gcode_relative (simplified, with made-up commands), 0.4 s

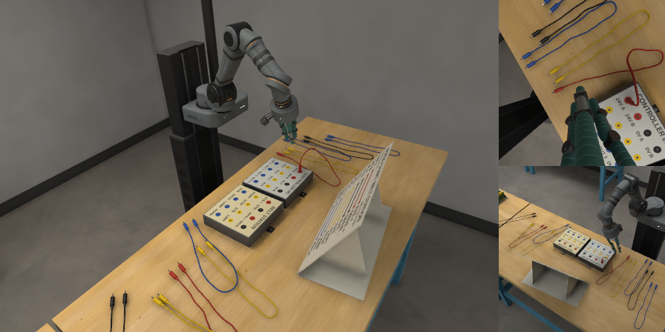R 524 -43 144, -4 38 -92, 98 19 3, 24. Base. Camera 1135 -1095 832, -52 65 -56, 80 59 -5

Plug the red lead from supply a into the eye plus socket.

G91 G1 X-13.4 Y23.6 Z-46.8 A-11.4 B9.7 C-7.4 S24.2
